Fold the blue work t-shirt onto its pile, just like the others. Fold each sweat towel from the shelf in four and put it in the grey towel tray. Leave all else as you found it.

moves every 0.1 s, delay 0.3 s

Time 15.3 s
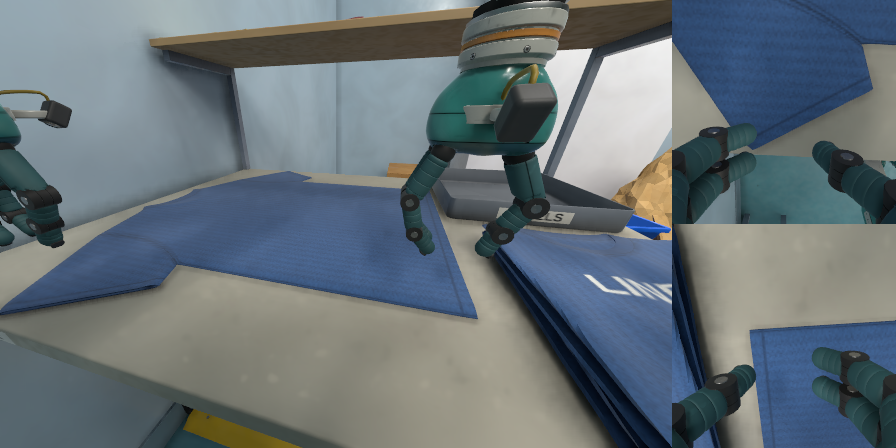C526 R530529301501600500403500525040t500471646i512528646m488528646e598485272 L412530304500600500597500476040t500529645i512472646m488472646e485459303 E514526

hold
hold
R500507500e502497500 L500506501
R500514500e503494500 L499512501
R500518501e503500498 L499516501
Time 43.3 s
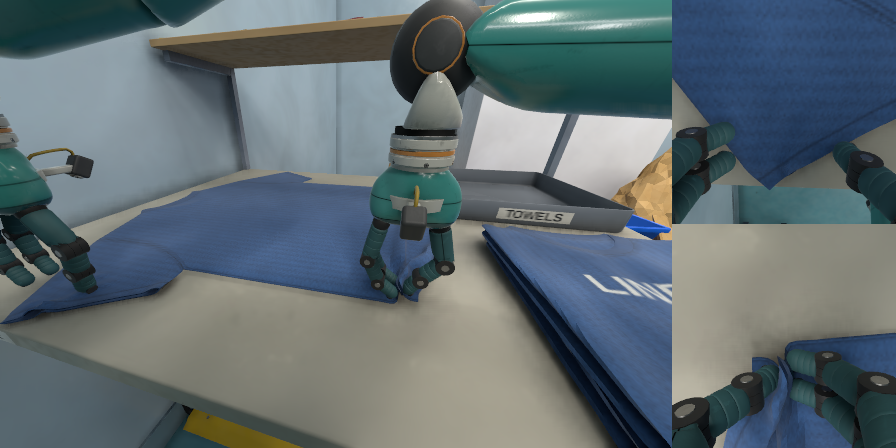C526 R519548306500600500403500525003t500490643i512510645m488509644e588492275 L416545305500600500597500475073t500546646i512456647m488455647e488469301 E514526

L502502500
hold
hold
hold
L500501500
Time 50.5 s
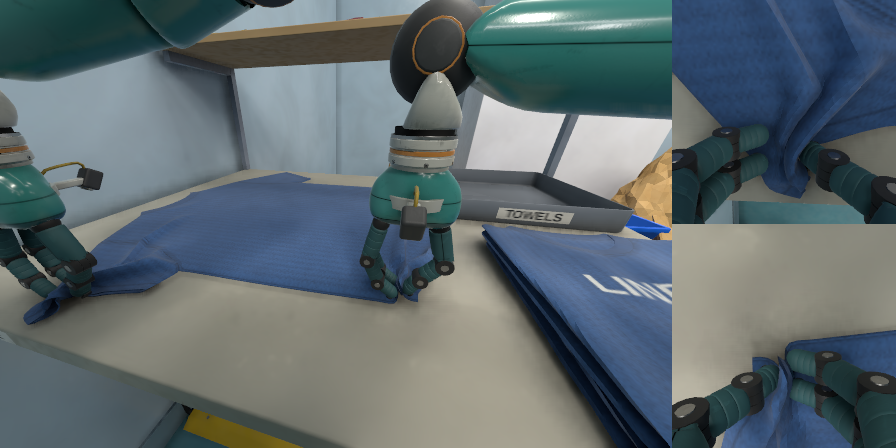C526 R519548306500600500403500525003t500490644i512510645m488509644e588492275 L415549306500600500597500475022t500520645i512481646m488480646e488472301 E514526

Lt500489496i500509497m500509497
Lt500491497i500508498m500507498
Lt500495498i500505499
L499502500t500496499i500503500m500503500
Lt500498500i500501500m500502500
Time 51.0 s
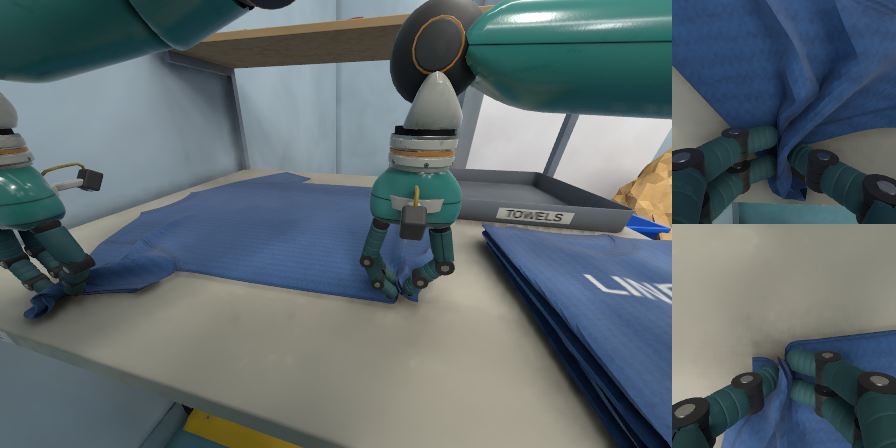C526 R519548306500600500403500525003t500490644i512510645m488509644e588492275 L415549306500600500597500475004t500510642i512489644m488489644e487472301 E514526

L500503500t500500501i500500501m500500501
Lt500499500m500501500
L499503500t500494498i500505499m500505499
Lt500492497i500506498m500507498
L499503500t500491497i500506498
Li500506498m500507498
L499503500t500491496i500507498
Lt500490496
hold
L499503500m500508497
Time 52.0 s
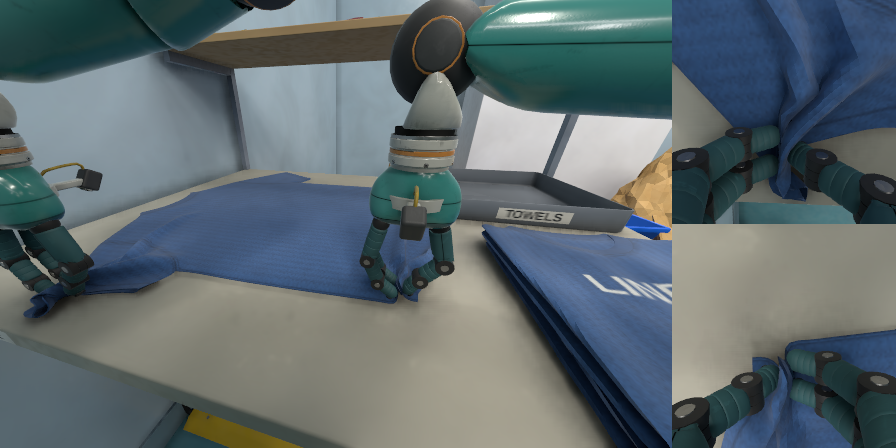C526 R519548306500600500403500525003t500490644i512510645m488509644e588492275 L415549306500600500597500475003t500510643i512490645m488490645e487472301 E514526

hold
hold
L499502500
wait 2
R500499500 L499498500
R499497501 L500493500
R499494501 L501488501i500508497
R500492501 L501485501
R501491501 L500483502
R501491502 L501481503
R501490503 L501479505
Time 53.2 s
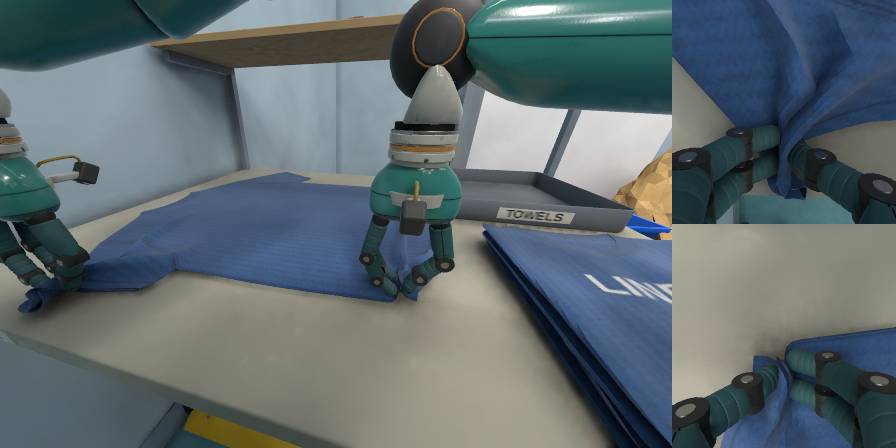C526 R519546306500600500403500525002t500490644i512510645m488510645e588491276 L415544306500600500597500475003t500510643i512490645m488490645e488469301 E514526

R501490503 L501479506
R501490504 L502479508
R501490505 L503480510
R501490505 L503480511
R501491505 L502481512
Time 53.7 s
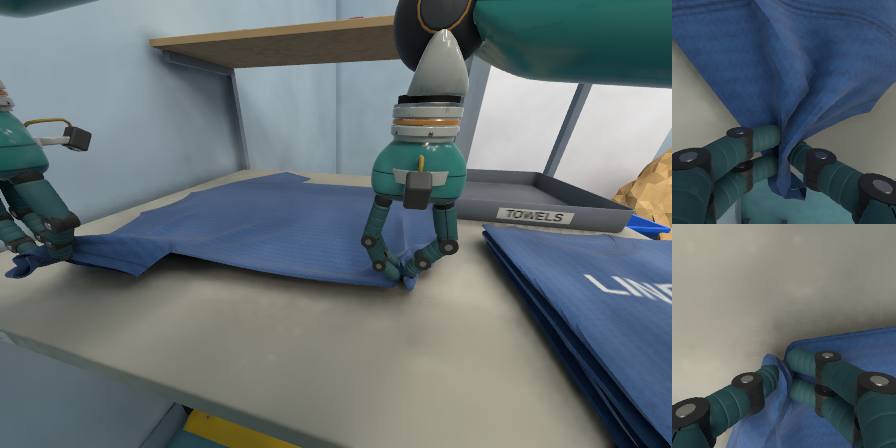C526 R519541307500600500403500525002t500490644i512510645m488510645e588488277 L416534308500600500597500475003t500510643i512490645m488490645e489462300 E514526

R502491506 L503482513
R502491507 L504482514e500486498
R502492508 L504483515
R502492508 L504483517500499500500
R502493509500499501500 L504485518
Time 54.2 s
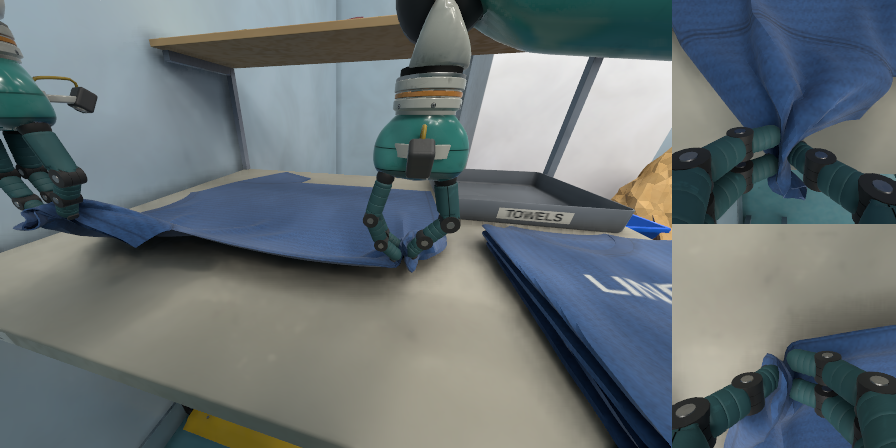C526 R520536310500600500403500525002t500490644i512510645m488510645e587485278 L417524315500600500597500475003t500510643i512490645m488490645e490455299 E514526

R502493509 L504486518
R503494509500500500500 L504487519
R503494510 L505487520
R502495510 L506489521
R502495510 L505490522
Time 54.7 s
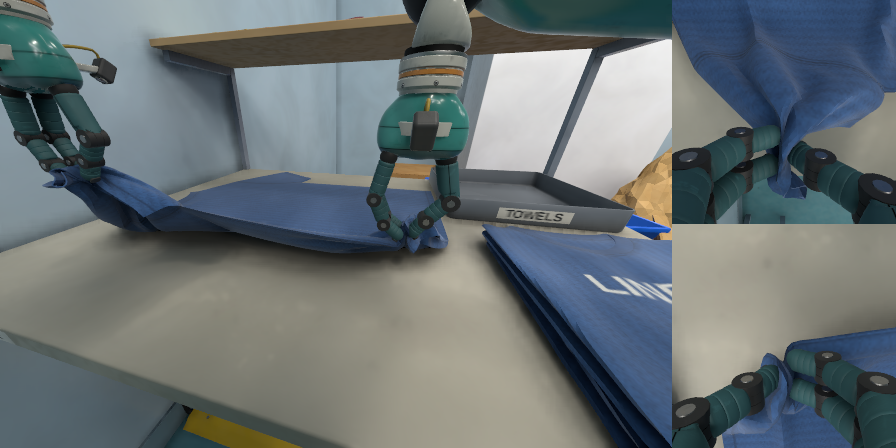C526 R521532315499600500403499524002t500490644i512510645m488510645e587482279 L420515324500600500597500476003t500510643i512490645m488490645e489451299 E514526

R503495510 L505491522
R503496510 L505493520
R502498509 L504495518e494495503
R502499508 L504496516
R502499507 L503497513
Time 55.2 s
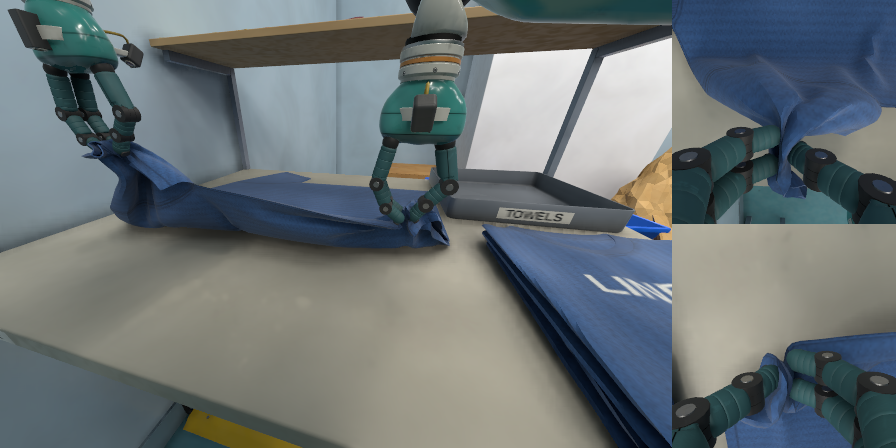C526 R523529321500600500403500524002t500490644i512510645m488510645e585480280 L423509336500600500597500476003t500510643i512490645m488490645e487450300 E514526

R501499505 L502498510
hold
hold
L501500500
hold
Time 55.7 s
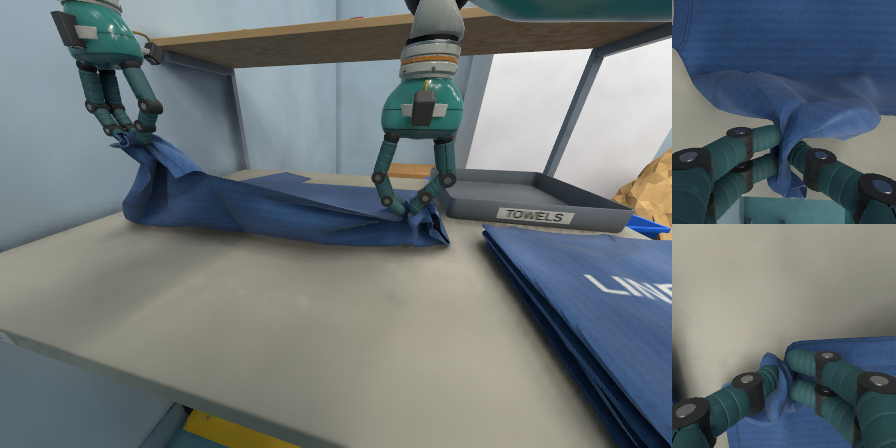C526 R523528324500600500403500524002t500490644i512510645m488510645e584479280 L424507343500600500597500476003t500510643i512490645m488490645e485449301 E514526

hold
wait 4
R500500499 L499500498 B501500500
R499500496 L498500496 B504500500
R498500493 L498500494 B507500500
R498501492 L498501492 B509500500
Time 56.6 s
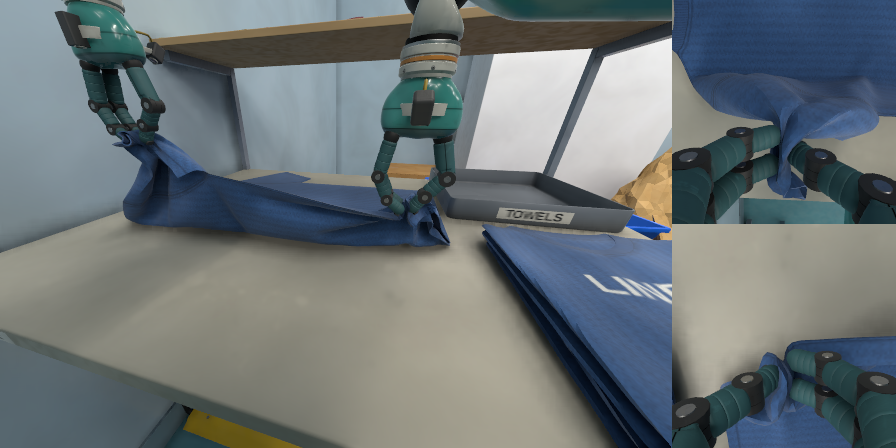C526 R523528324500600500403500524002t500490644i512510645m488510645e584479280 L424507343500600500597500476003t500510643i512490645m488490645e486449301 E514526

R498501490 L498501489 B511500500
R497500487 L497500487 B513500500
R496500486 L497500487 B514500500
R496500486 L496500486 B515500500
R496500487 L496500486 B514500500
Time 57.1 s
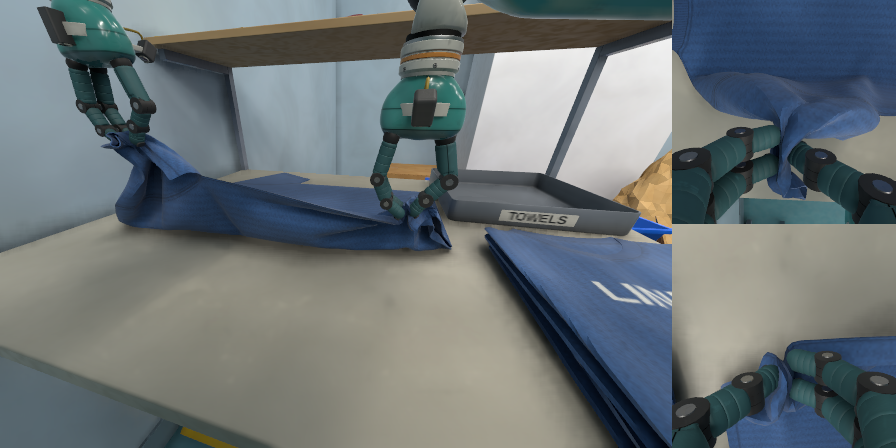C526 R523528320500600500403500525002t500490644i512510645m488510645e587481280 L424508340500600500597500475003t500510643i512490645m488490645e488449301 E514526

R497500488 L497500487 B513500500
R497500488 L497500489 B512500500
R498499490 L497499490 B510500500
R499500493 L498500493 B507500500
R499500496 B504500500
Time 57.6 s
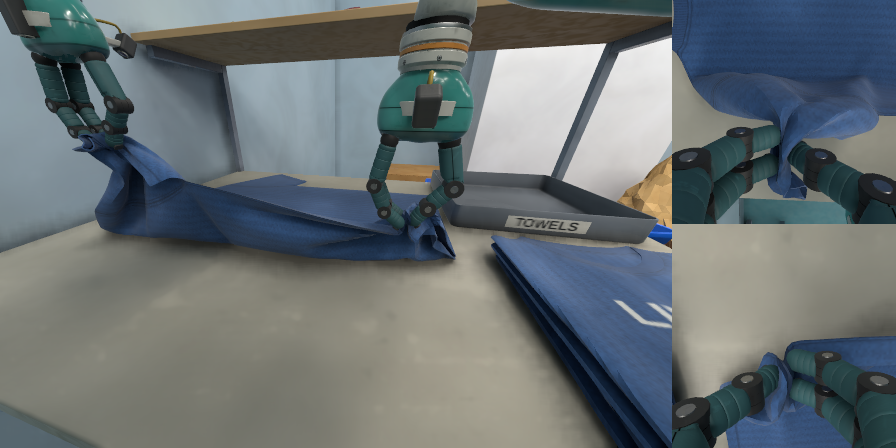C526 R522527313500600500403500525002t500490644i512510645m488510645e589481279 L423507332500600500597500475003t500510643i512490645m488490645e490447300 E514526

hold
R499500499 L500500499e500496499
hold
hold
L500500500
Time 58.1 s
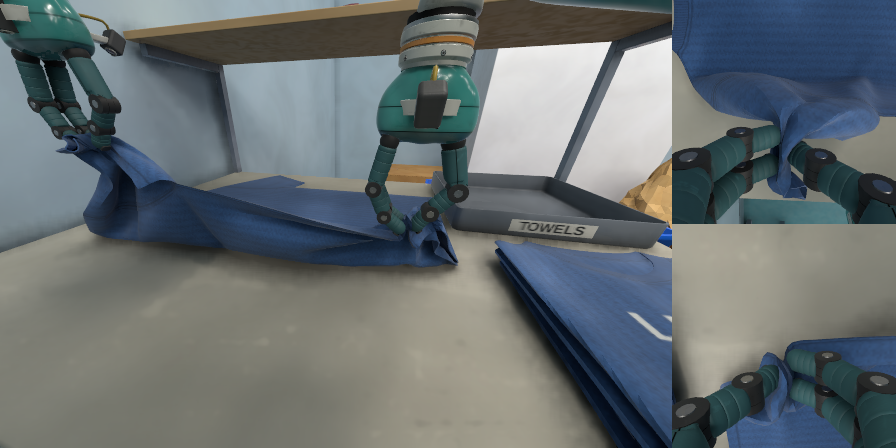C525 R519528309500600500403500525002t500490644i512510645m488510645e586482277 L420508329500600500597500475003t500510643i512490645m488490645e487447298 E514526

hold
hold
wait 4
R501500502499500500500 L501500505
R501500505498500501500 L503500510
R502500507497500501500 L504501516
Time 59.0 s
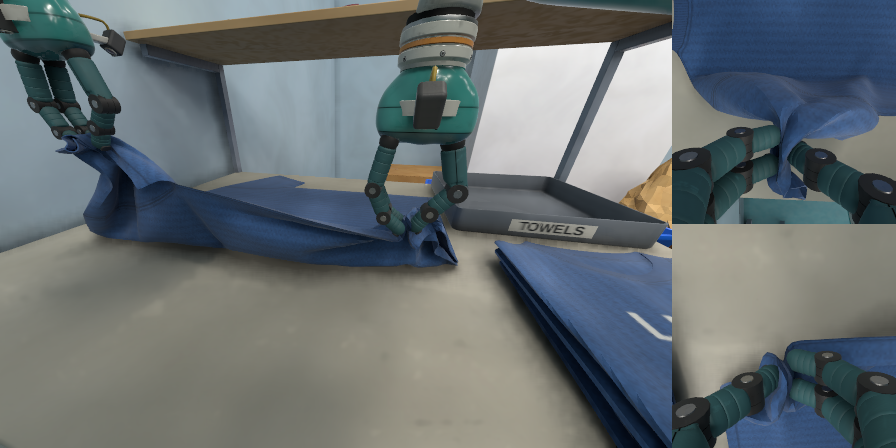C525 R519528309500600500403500525002t500490644i512510645m488510645e586482277 L420508329500600500597500475003t500510643i512490645m488490645e487447298 E514526

R502501508496500501500 L505502520
R503501510495500501500m500492497 L506502523
R503502511494500502500 L506503524
R503502511494500502500 L506504525
R503502511495500501500 L507505525500501500500
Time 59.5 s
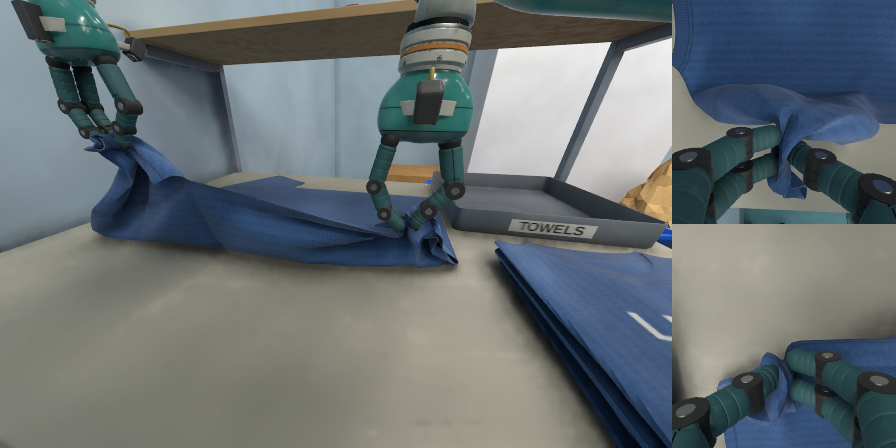C525 R520529313498600493403500525002t500490644i512510645m488510645e584482278 L422508338500600500597500475003t500510643i512490645m488490645e486449300 E514526

R503503510495500501500 L506506524e492503506
R502504509494500502500 L506508523499500500500e491503506
R502505510494500502500 L506511523
R502505510494500501500 L505514523499500500500
R502508508494500501500 L505517521498500501500
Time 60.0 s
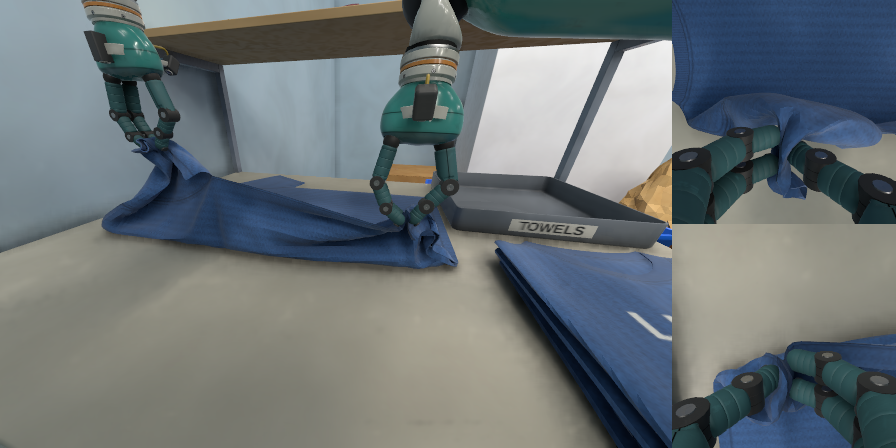C525 R521530318495598482403500525002t500490644i512510645m488510645e580482280 L426511351500600498597500474003t500510643i512490645m488490645e482452303 E514526

R502507508495500501500 L505517520
R503508508495500501500 L505518518499500500500
R502508507494500502500 L504518517498500500500
R502508506494500502500 L503518516498500501500
R502507507495500501500 L503517514498500501500
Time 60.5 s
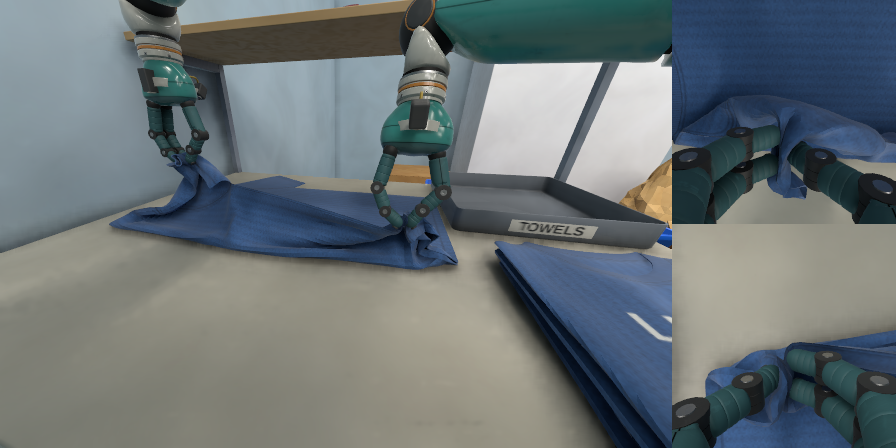C525 R522534323493596471403500526002t500490644i512510645m488509645e574483281 L429521362499600495597500474003t500510643i512490645m488490645e476458307 E514526

R501507506495500501500 L503516511
R501507504496500501500 L502515509499500500500
R501506503497500501500 L502512507499500500500
R501505502498500501500 L501509505499500500500
R500502501499500500500
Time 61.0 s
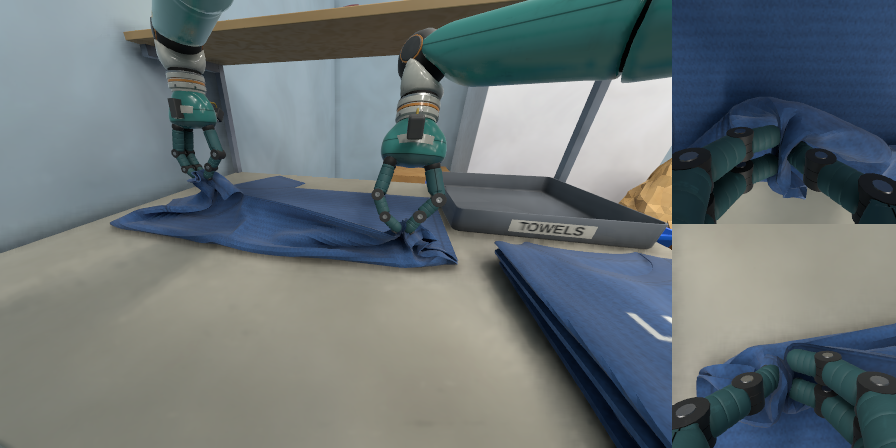C525 R523538326490592462403500526002t500490644i512510645m488509645e566483283 L431530369498600491597500474003t500510643i512490645m488490645e469465310 E514526

R500501500 L500502500
L500500500
hold
hold
hold
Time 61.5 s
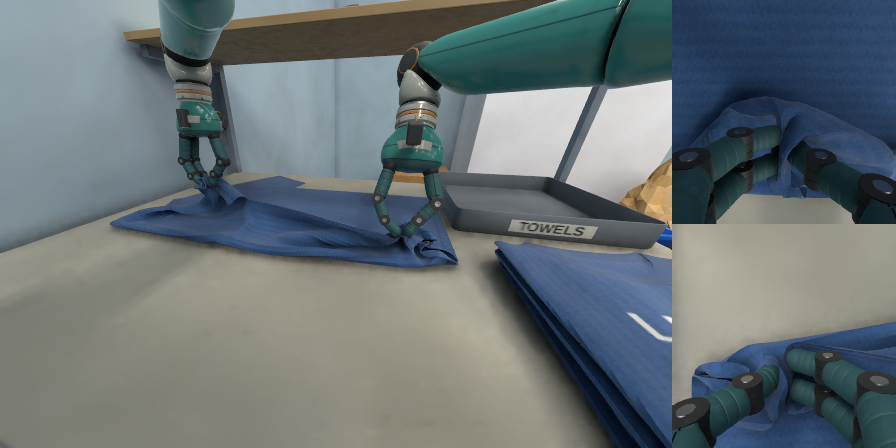C525 R523539326489591460403500526002t500490644i512510645m488509645e564483283 L431532371498599490597500474003t500510643i512490645m488490645e467467311 E514526

hold
R500500500499500500500
R500499499 L500498498
R500497498 L499494495e505493499
R500495496 L498489492e507490498
R499494494 L497486489e509490496
R499493493 L496483486e511489495
R498493492e511497499 L496482483
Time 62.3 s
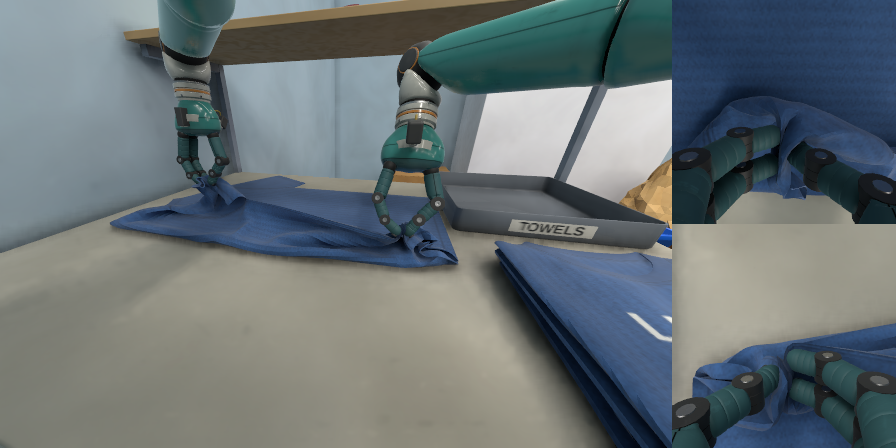C525 R523538325489591459403500526002t500490644i512510645m488509645e565483283 L430530369498600490597500474003t500510643i512490645m488490645e469464310 E514526

R498493490e512495499 L496482482499500500500
R498492490e512495498 L495481480
R497494489e511496498 L495483480
R497495488e511496498 L495487479
R498495488e510496498 L496489480
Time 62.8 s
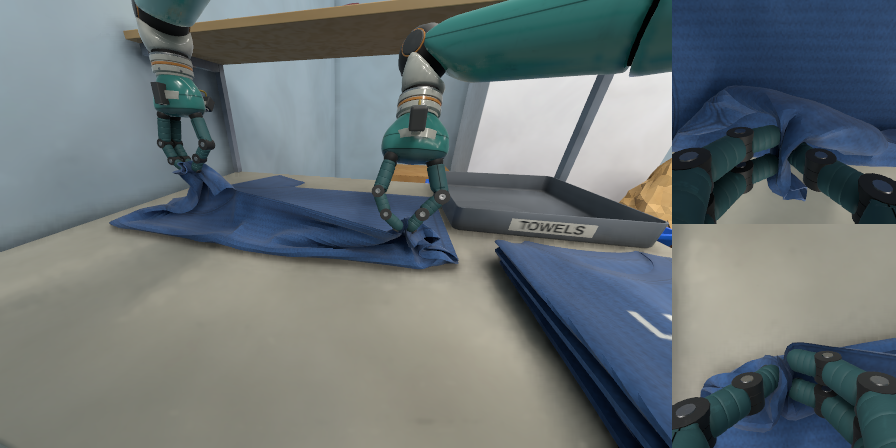C525 R522534321490591459403500526002t500490644i512510645m488509645e571481283 L428521361498600490597500474003t500510643i512490645m488490645e476458307 E514526

R498497488e509496498 L495492480
R497499488499500501500e508497498 L495495481499500501500
R497500487498500501500 L495499481498500501500
R496502487497500501500 L495502481497500501500
R496504487497500501500 L495505481496500501500
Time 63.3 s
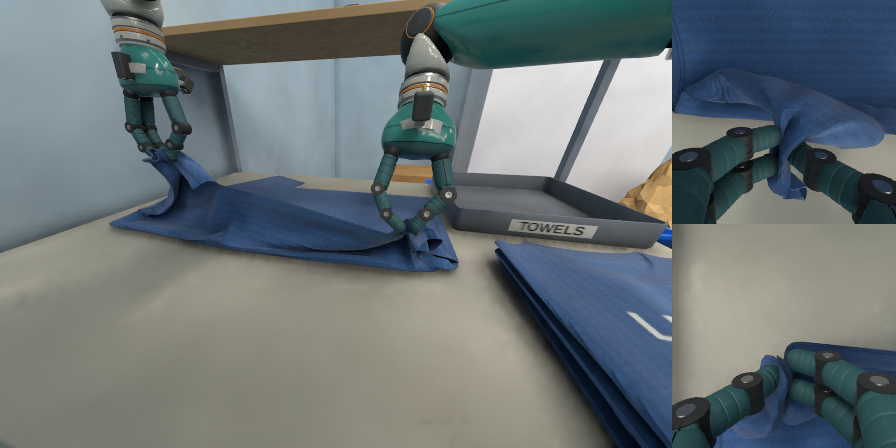C525 R521532315489591459403500526002t500490644i512510645m488509645e576480281 L425515350497599490597500474003t500510643i512490645m488490645e481454304 E514526

R497505488497500501500 L495508483496500501500
R498506492497500501500 L497510488496500501500
R499507496 L499512495496500501500
R500509500498500500500 L500516502496500501500
R501509503498500500500 L501518506496500501500
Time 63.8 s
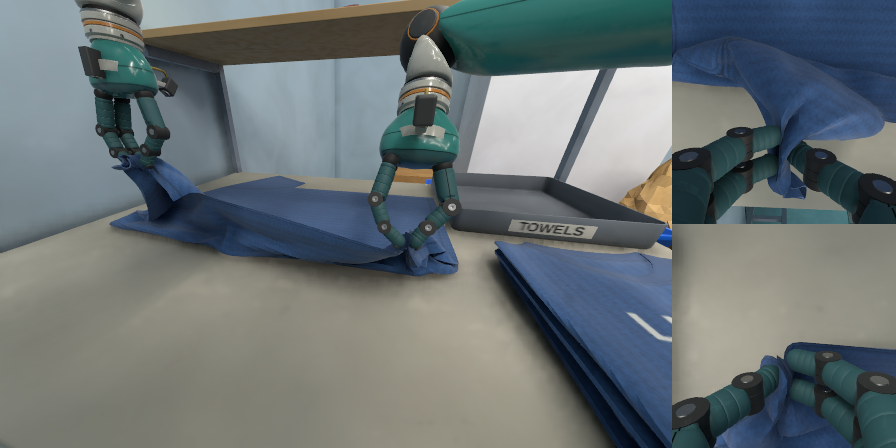C525 R519534308488588454403500526002t500490644i512510645m488509645e578483280 L423518339495599484597500474003t500510643i512490645m488490645e483457303 E514526

R501509504498500501500 L502519509496500501500
R501507505498500501500 L503517511496500501500
R501505506 L503514512497500501500
R502504507499500500500t500511495 L503512513498499500500e491504505
R502503507499500500500 L504511515498500500500
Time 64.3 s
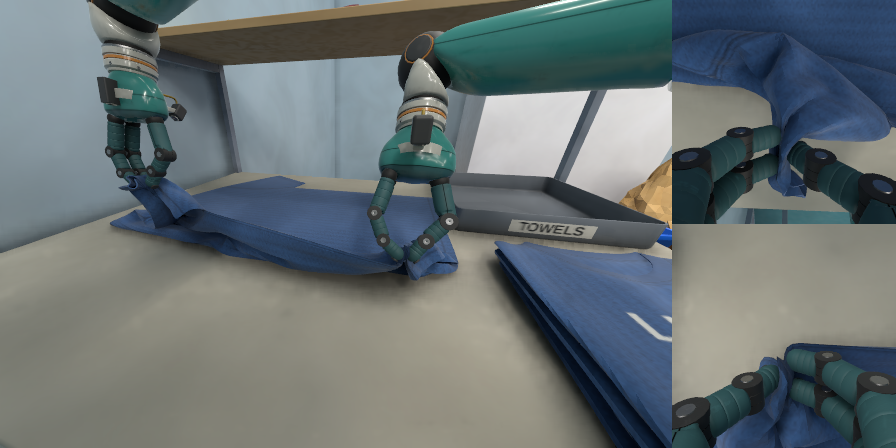C525 R519539309487586451403500526002t500490644i512510645m488509645e576485280 L423526342493597477597500474003t500510643i512490645m488490645e481464305 E514526

R502502507499500500500 L504509517498500501500
R502502507499500500500 L504508517
R502502507 L504507517499500500500
R501501506 L504506516499500500500
R501501506499500500500 L504504514499500500500
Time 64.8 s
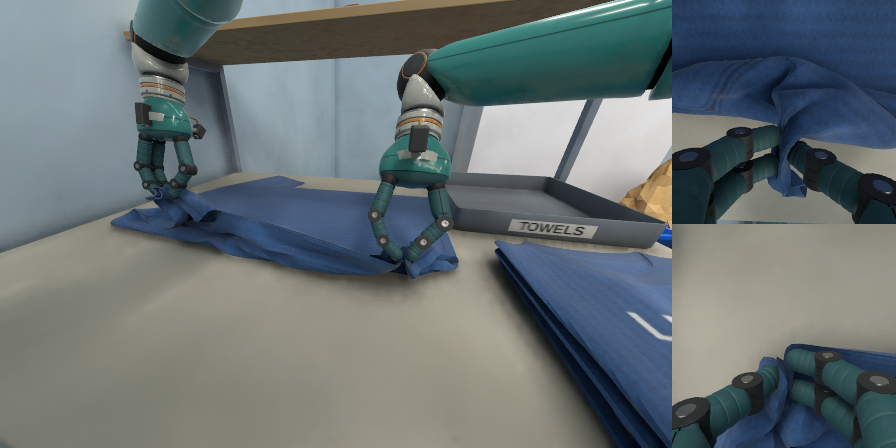C525 R520540313486585449403500526002t500490644i512510645m488509645e572485281 L425532351492596472597501474003t500510643i512490645m488490645e475467308 E514526

R502501505 L503502511499500500500
R501500503 L502501509
hold
R500500500
hold
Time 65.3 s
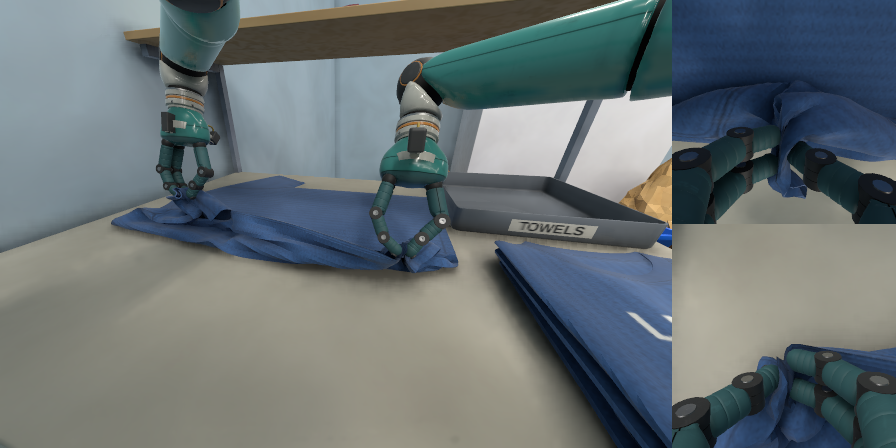C525 R521541315486584448403500526002t500490644i512510645m488509645e569485282 L427534357492595470597500474003t500510643i512490645m488490645e468470311 E514526

L500500500
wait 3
L500499500
R500498499501500500500 L499495497
R500495498502500500500 L498489494501500500500
R499492497503500499500 L498483491502500500500
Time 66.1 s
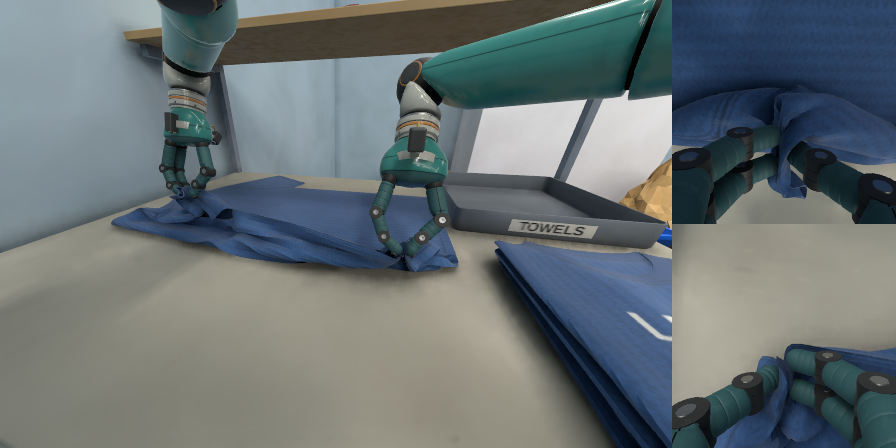C525 R521541315486584448403500526002t500490644i512510645m488509645e569485282 L427534358492595470597500474003t500510643i512490645m488490645e468469311 E514526

R499491497504500499500 L498480489503500499500e513484495
R499490496505500499500 L497477486503500499500e514481494
R498489494506500499500 L496475483503500499500
R498489493506500498500 L495476481504500499500
R498490493506500498500e513491497 L495479480504500499500
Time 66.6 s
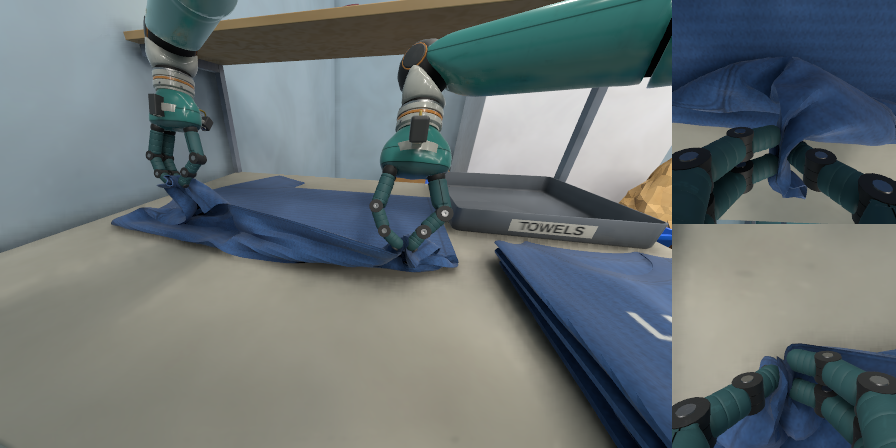C525 R520537314488588454403500526002t500490644i512510645m488509645e574483282 L426525353493596474597500474003t500510643i512490645m488490645e474463308 E514526

R498493492507500498500 L495484479504500499500
R498495492507500498500 L495489478504500499500
R498498491507500499500 L494495477504500499500
R498499491507500498500 L494498477504500499500
R498500490508500498500 L494501475505500499500e510493492
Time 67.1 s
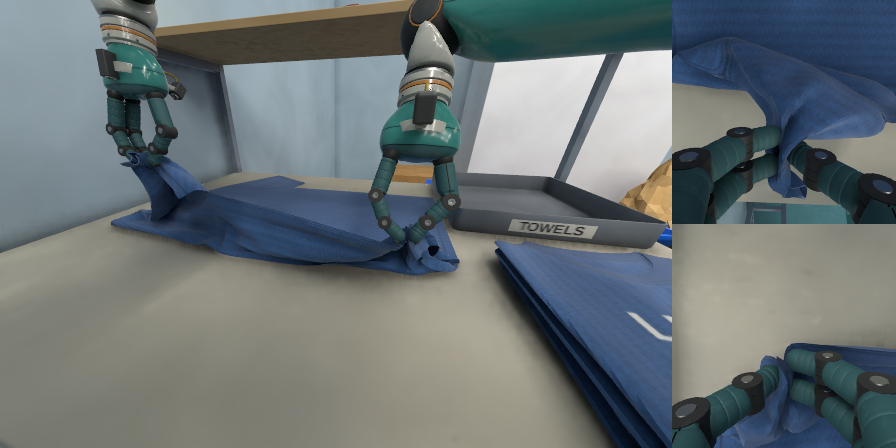C525 R519532310491593466403500526002t500490644i512510645m488509645e581479280 L423515342495598482597500474003t500510643i512490645m488490645e482456303 E514526

R497500489508500498500 L494502474505500499500
R497501489508500498500 L493502472505500499500
R497502489508500498500 L493504472505500498500
R497502489508500497500 L494504474505500498500
R497502489508500497500 L494505475505500499500
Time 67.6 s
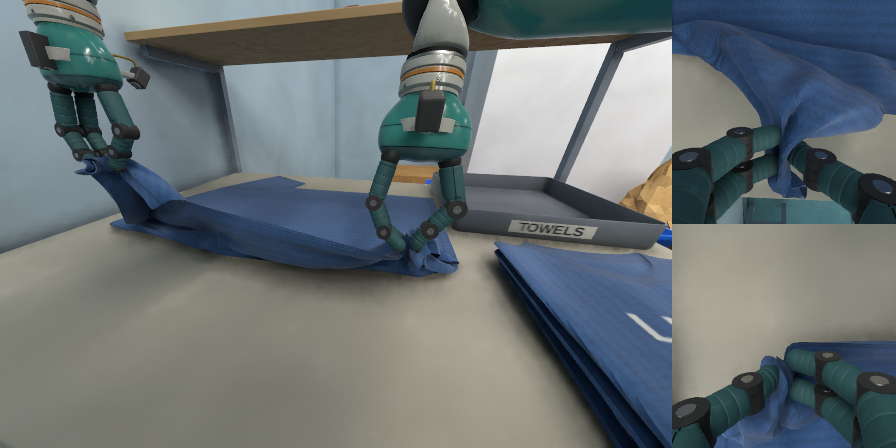C525 R518533305494598480403500526002t500490644i512510645m488509645e586479278 L420516328497600492597500474003t500510643i512490645m488490645e487454299 E514526

R497503490508500498500 L494506476505500499500e501496499
R497504490506500499500 L494508478504500499500e499497501
R498505491506500499500 L494512479e498502502
R498506492506500498500 L495514480502500499500
R498509492505500498500 L495517481503500499500
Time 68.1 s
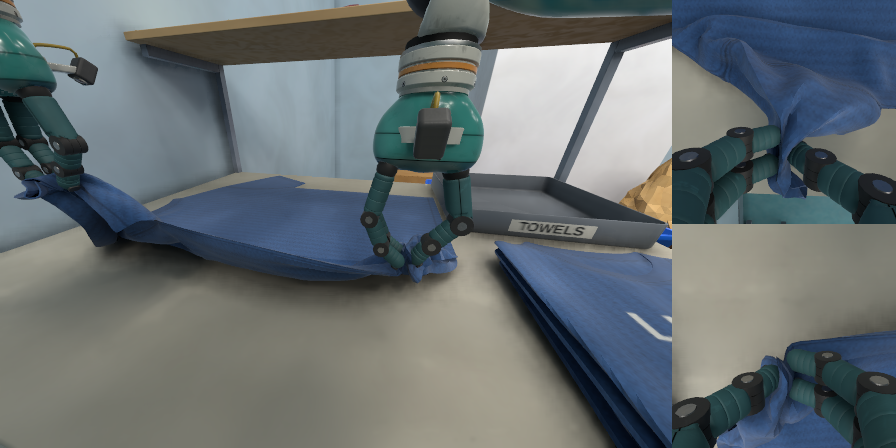C525 R517534299498600494403500526002t500490644i512510645m488509645e588479277 L416519315500600502597500474003t500510643i512490645m488490645e488452298 E514526

R498510492505500498500 L495519482503500500500
R498508493505500499500 L497518485502500500500
R498507494504500499500 L497516488502500499500
R499506495503500499500 L498513491
R499505497 L498510493
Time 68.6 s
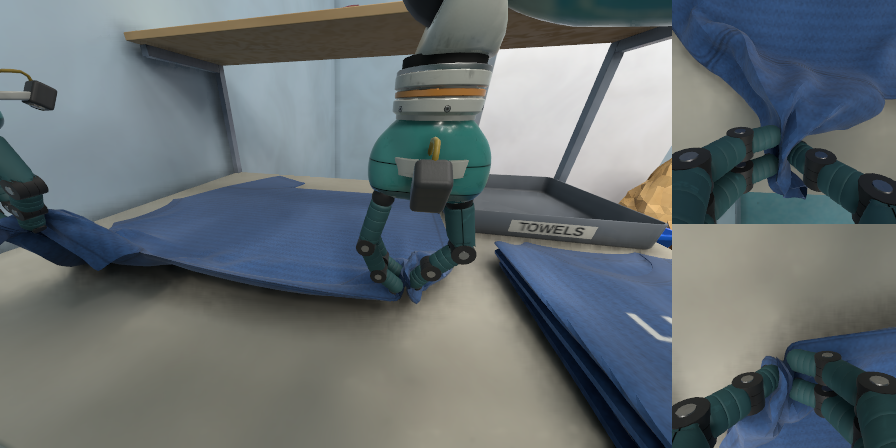C525 R516538296501600505403500526002t500490644i512510645m488509645e589481276 L414528305501600506597500474003t500510643i512490645m488490645e486456301 E514526

R499503498501500500500 L499506496
L500502499501500500500
R500500500 L500500500
hold
hold
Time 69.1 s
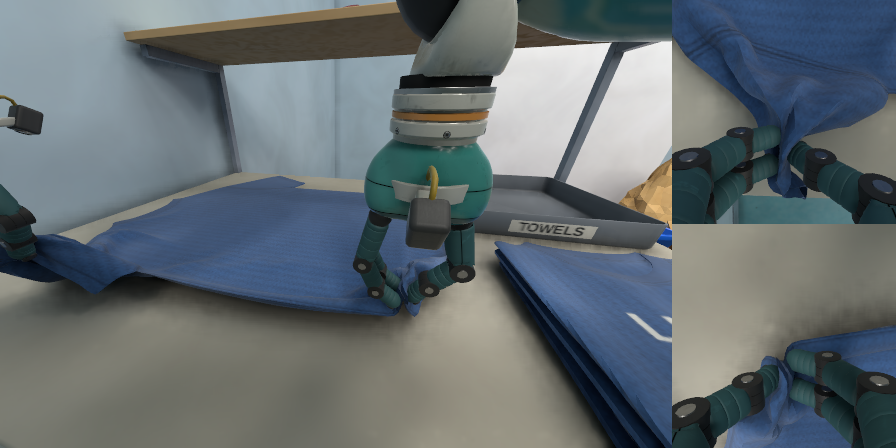C525 R515541294502600508403500526002t500490644i512510645m488509645e588482276 L413532302502600508597500474003t500510643i512490645m488490645e484459302 E514526

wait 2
R500501499 L499504496
R500502499 L499508492
R500503498 L498510490
R500503498 L498510489
R500503498500499499500 L498510490
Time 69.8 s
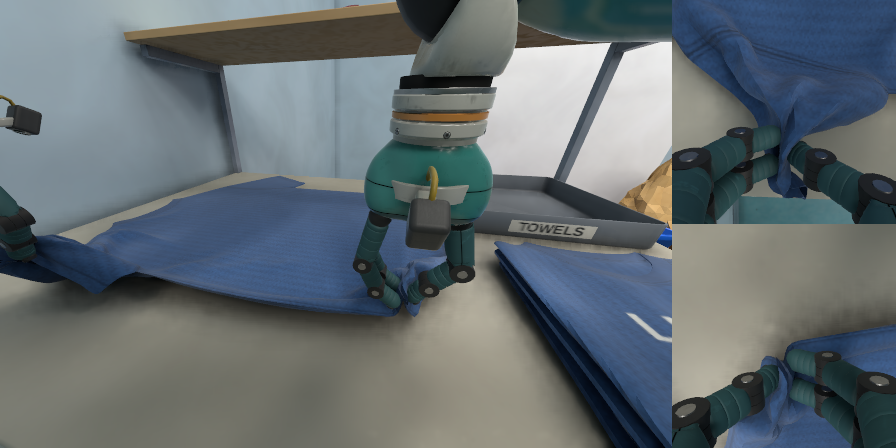C525 R515541294502600508403500526002t500490644i512510645m488509645e588482276 L412534301502600508597500474003t500510643i512490645m488490645e484461303 E514526

R499502498 L499508490
L499505494500499500500
hold
L500500500
hold
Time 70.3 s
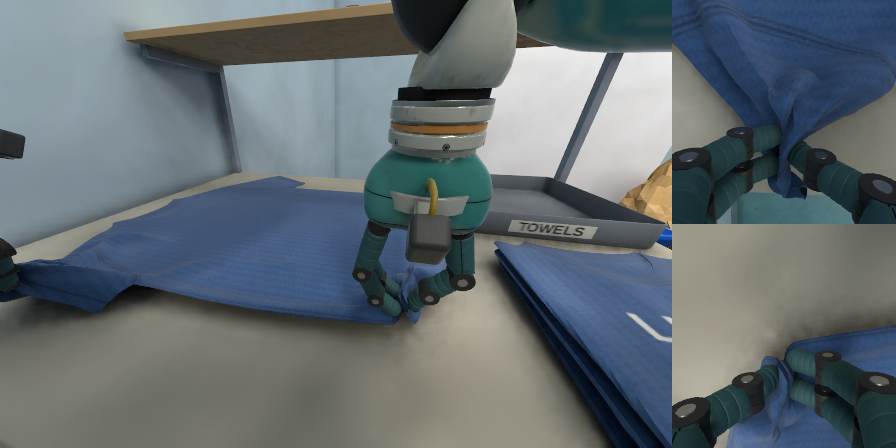C525 R515542293503600508403500525002t500490644i512510645m488509645e588483276 L411539296502600509597500475003t500510643i512490645m488490645e482465304 E514526

hold
B499500500
B492500500
B479500500
B464500500
R499498496501500500500 B452500500
B444500500
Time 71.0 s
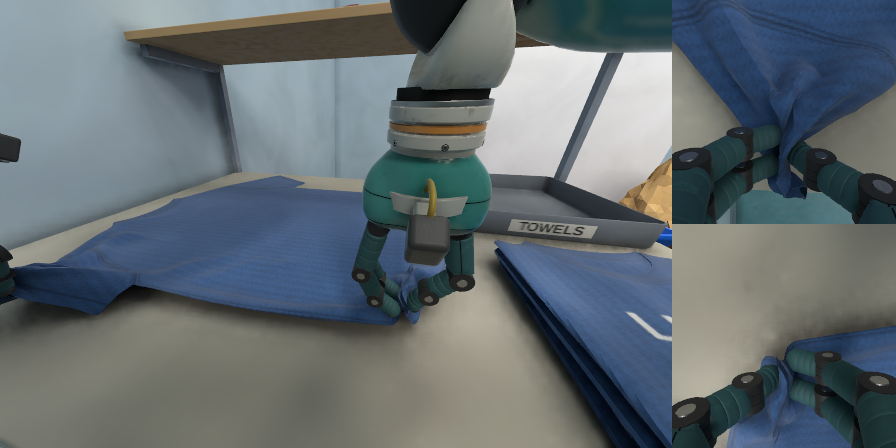C525 R514543292503600508403501525002t500490644i512510645m488509645e587483273 L411539294502600508597500475003t500510643i512490645m488490645e481465300 E514526

B441500500
B442500500
B447500500
B457500500
B470500500
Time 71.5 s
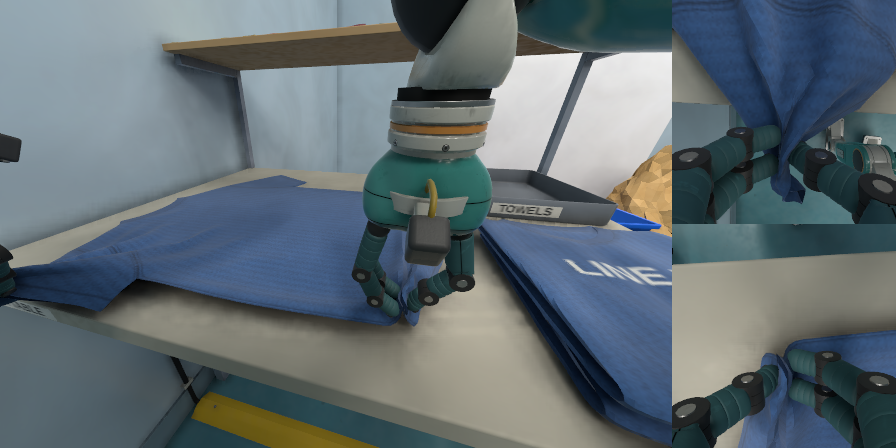C526 R515541287502600509403500524002t500490644i512510645m488509645e588482268 L412538288502600508597500476003t500510643i512490645m488490645e482464294 E514526

B485500500
hold
hold
hold
hold
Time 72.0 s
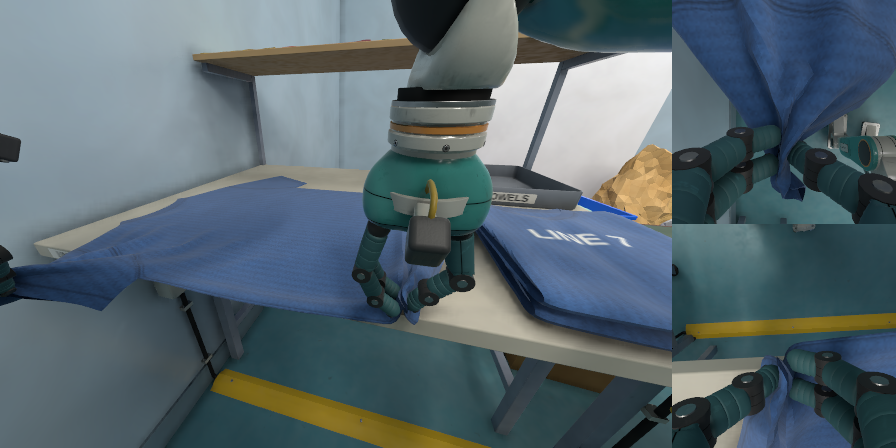C526 R518539288503600509403500525002t500490644i512510645m488509645e591480272 L415536291502600509597500475003t500510643i512490645m488490645e485462300 E514526

hold
hold
hold
hold
hold
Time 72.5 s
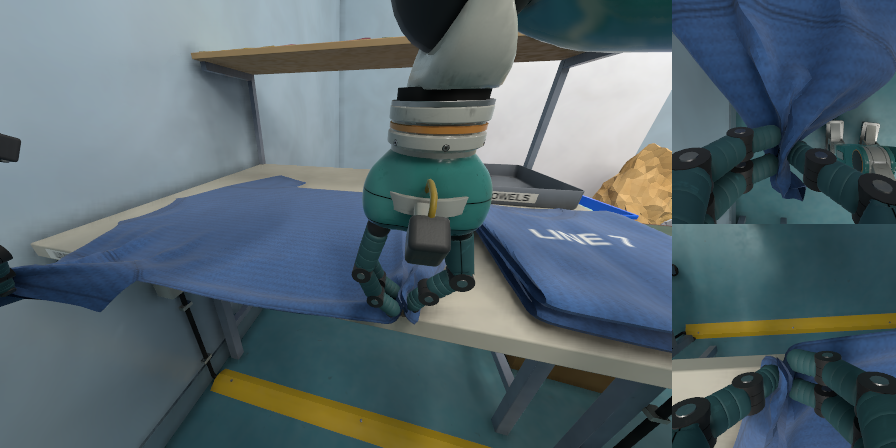C526 R518539289502600509403500525002t500490644i512510645m488509645e591480272 L415536291502600508597500475003t500510643i512490645m488490645e485462299 E514526

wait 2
R500499501499500500500 L500497502499500500500
R501498502497500501500 L501494504497500501500
R501497502496500501500 L501491506496500501500
R501497502495500502500 L501489507495500501500
R501496504494500502500 L502488509494500502500
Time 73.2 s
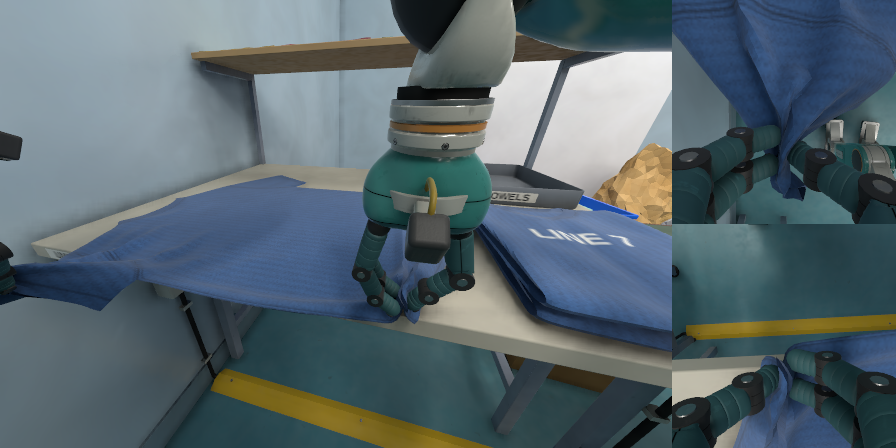C526 R518539289502600507403500525002t500490644i512510645m488509645e591480272 L415534292502600506597500475003t500510643i512490645m488490645e486461299 E514526

R502497505493500502500 L502487511493500502500
R502496505492500502500 L503486514492500502500
R502496506491500502500 L503486516491500502500
R502496507491500502500 L504487517491501502500
R502496508491501503500 L504487518491501502500
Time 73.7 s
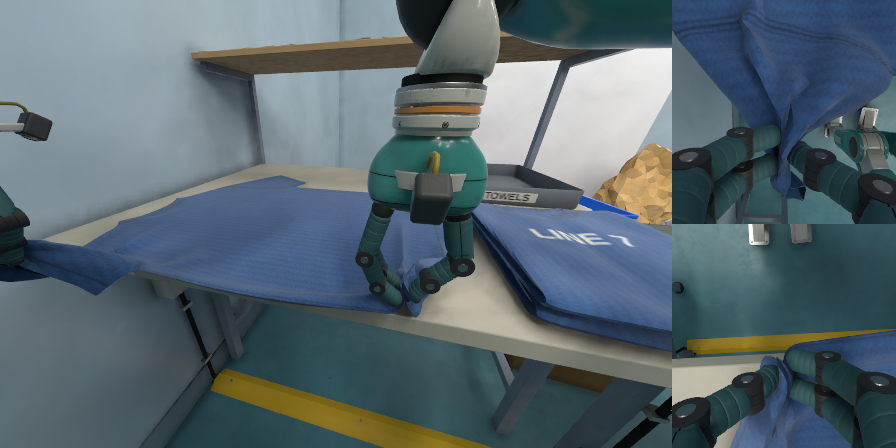C526 R519537291498600493403500525002t500490644i512510645m488509645e592479272 L416527298498600493597500475003t500510643i512490645m488490645e490457296 E514526

R503496508492501503500 L504489519491500502500
R503497508492500502500 L505491521491500502500
R503497509492500502500 L505492523492500502500
R503497510492500502500 L505492524493500502500
R503497510493500502500 L505493525493500502500e493499505
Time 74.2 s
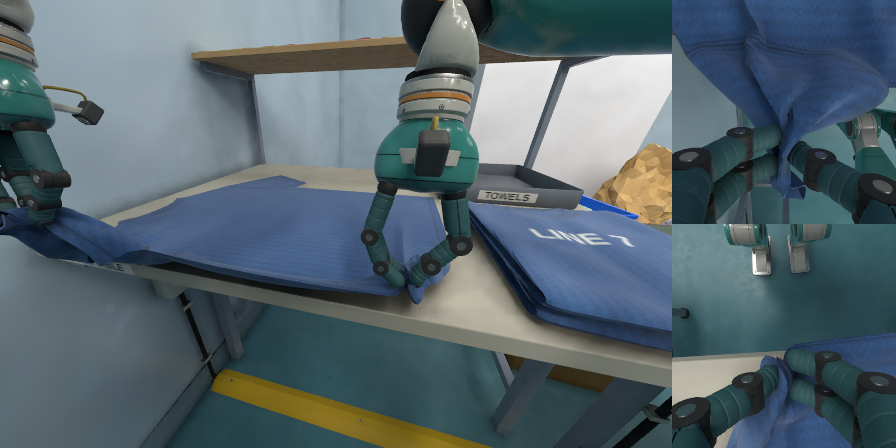C526 R520535295494597477403500525002t500490644i512510645m488509645e590480272 L418521308494597476597500474003t500510643i512490645m488490645e491457295 E514526

R503498510493500502500 L506494527493500502500
R504498510493500502500 L506495528493500502500
R504499510493500502500 L506497526493500502500
R503500510494500501500 L506499525495500501500
R503500510494500501500 L505501525497500500500
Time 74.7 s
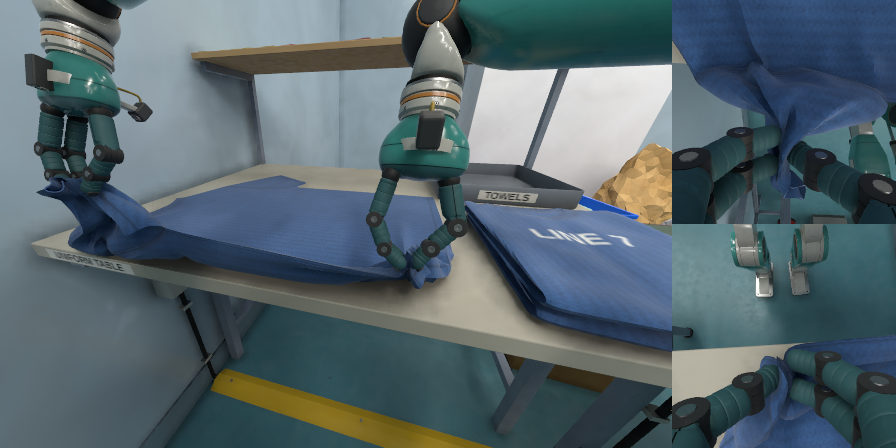C526 R522533299490593464403500526002t500490644i512510645m488509645e587480274 L421517321490593464597500474003t500510643i512490645m488490645e487458298 E514526

R503501510495500501500 L505502524
R503502510496500501500 L505505523e487500507
R503502510496500501500 L505506524
R503502509496500501500 L505508523
R502503509496500501500 L505509522
